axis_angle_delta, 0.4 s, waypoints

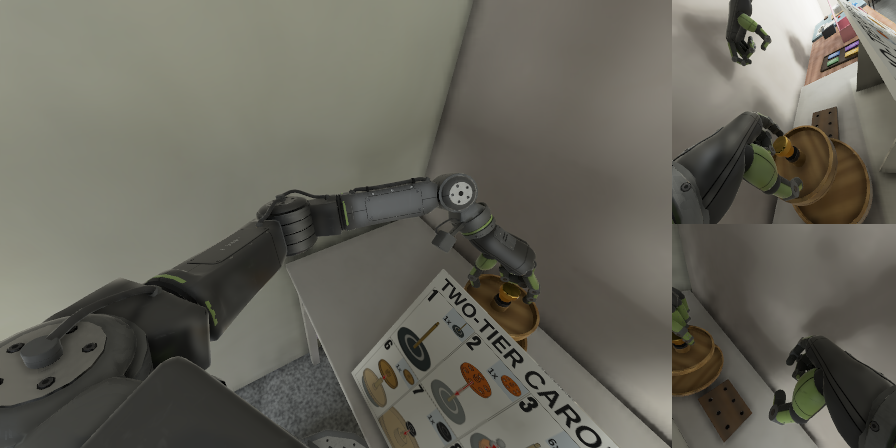R 420 -350 304, 5 20 -98, 98 -18 1, 26, tips 16 19 106, 17 75 108, 6 44 74, -10 40 66, -22 39 59. L 487 -111 193, -2 -24 -97, 10 96 -24, 47, tips 15 -5 123, 15 -90 124, 7 -44 71, -10 -40 64, -22 -40 56. Base. Camera 95 37 641, 63 34 -70, 48 -88 0

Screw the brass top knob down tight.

right position: 0.0 -0.1 0.0; rotation: 0.78 -0.08 -0.62 0.1; gripper: 2.6; thumb: 0.0 -0.1 0.0; index: 0.0 0.0 0.0; middle: 0.0 0.0 0.0; ring: 0.0 0.0 0.0; little: 0.0 0.0 0.0
left position: -1.9 3.2 0.0; rotation: -0.21 0.04 0.98 6.7; gripper: 4.7; thumb: 0.0 0.1 0.1; index: 0.0 0.1 0.0; middle: 0.0 0.1 0.3; ring: 0.0 0.0 0.2; little: 0.0 0.0 0.1
